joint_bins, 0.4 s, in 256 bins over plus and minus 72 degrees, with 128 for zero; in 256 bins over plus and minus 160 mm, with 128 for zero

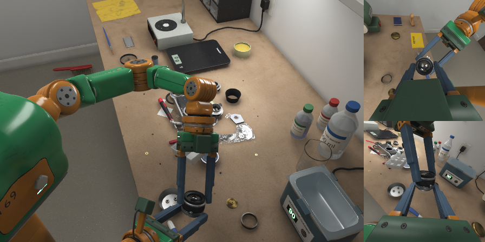R joints 106 8 -128 96 -56 -8 -29, 395 161 138, 23 85 -47, 97 -16 18, 47. L joints 38 69 -22 103 110 -76 -26, 393 182 167, 28 -68 -68, -79 -56 24, 49. Torso joints 756. Camera 526 -137 783, -31 60 -74, 89 45 0

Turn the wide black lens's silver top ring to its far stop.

128 128 128 128 128 128 128 119 127 136 126 144 119 139 175 144 128
